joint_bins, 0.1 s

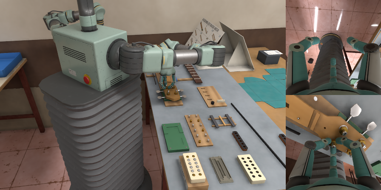R joints 83 35 -98 119 -131 99 6, 409 -132 54, 0 0 -100, -66 -75 0, 15, tips 0 -15 147, 13 8 147, -14 8 147. L joints 87 74 -76 122 -128 123 -4, 380 373 188, 0 -1 -100, 98 -18 0, 80, tips 0 48 147, 42 -24 146, -41 -24 146. Torso joints 371. Base. Camera -516 -736 709, 64 54 -55, 64 -77 -2

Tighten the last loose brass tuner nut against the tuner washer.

128 128 128 128 128 128 128 24 128 134 124 121 124 121 135 124 121 128 128 128 128 128 128 128 144 128 128 128 128 128 128 128 128 128 128 128 128 128
